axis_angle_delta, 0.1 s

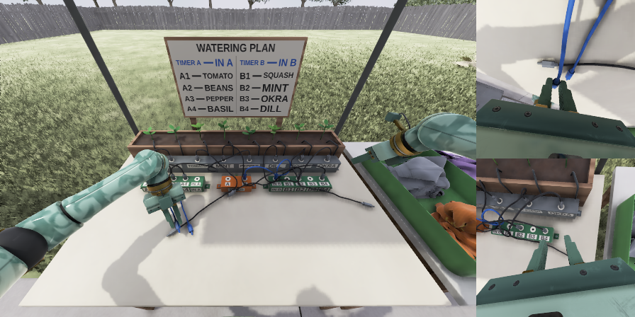R 560 -426 197, 48 16 -86, 34 -94 1, 34. L 402 207 60, -41 -22 -88, 48 -88 -1, 14. Base. Head 0 43. Camera 159 0 574, 73 0 -68, 0 -100 0

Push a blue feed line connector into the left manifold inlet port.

right position: 0.0 0.0 0.0
left position: 2.2 -0.1 2.5; rotation: 0.37 -0.77 -0.52 13.6; gripper: 0.0
base: 0.0 0.0 0.0
